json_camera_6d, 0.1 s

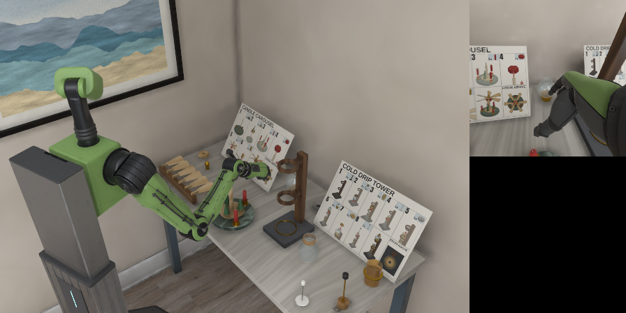R 100 80 1912, 4 39 92, 97 -22 5, 53, tips 15 0 125, 15 93 126, 7 43 74, -10 40 66. Base. Camera 2052, -4 -83 -55
{"arm": {"position": [0.100, 0.080, 1.912], "rotation": [-0.220, -0.893, 0.392, 0.975, -0.218, 0.049], "gripper": 0.053, "thumb": [0.015, 0.000, 0.125], "index": [0.015, 0.093, 0.126], "middle": [0.007, 0.043, 0.074], "ring": [-0.010, 0.040, 0.066]}, "base": [0.000, 0.000, 0.000]}

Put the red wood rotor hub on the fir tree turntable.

{"arm": {"position": [0.110, 0.091, 1.947], "rotation": [-0.187, -0.876, 0.445, 0.982, -0.158, 0.101], "gripper": 0.053, "thumb": [0.015, 0.000, 0.125], "index": [0.015, 0.093, 0.126], "middle": [0.007, 0.043, 0.074], "ring": [-0.010, 0.040, 0.065]}, "base": [0.000, 0.000, 0.000]}
